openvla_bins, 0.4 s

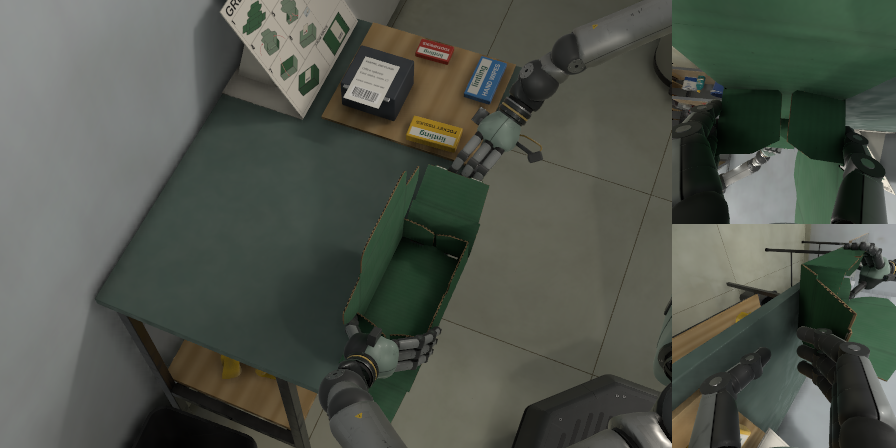R 246 -85 1799, -58 79 20, -26 5 -96, 29, tips 0 -24 145, 23 23 147, 0 23 147, -23 23 146. L 98 183 1658, 38 -35 86, -91 -32 26, 126, tips 0 73 145, 23 -74 145, 0 -76 145, -23 -78 143. Base. Camera 2371, -5 -51 -86

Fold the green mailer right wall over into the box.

126 129 115 128 128 120 70 128 126 128 128 131 128 128 131 127 128 130 128 128 128 128 128 128 128 236 128 126 129 128 131 128 128 129 129 128 131 129 128 128 128
